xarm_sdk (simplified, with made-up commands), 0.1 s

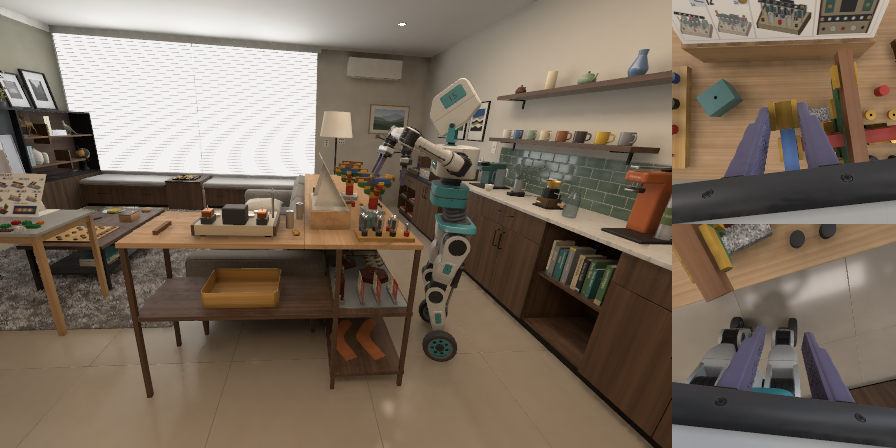R 310 -129 188, 0 0 -100, -12 -99 0, 46. L 486 86 267, 37 16 -91, 41 -91 0, 33. Base. Camera 368 1852 517, 18 -93 -31, -98 -20 5
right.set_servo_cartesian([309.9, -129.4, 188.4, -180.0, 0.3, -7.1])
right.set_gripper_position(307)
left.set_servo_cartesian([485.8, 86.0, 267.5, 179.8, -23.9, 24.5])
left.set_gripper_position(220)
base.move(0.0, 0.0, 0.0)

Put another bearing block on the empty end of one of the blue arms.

left.set_servo_cartesian([484.8, 86.0, 261.5, 179.8, -23.9, 24.4])
left.set_gripper_position(139)
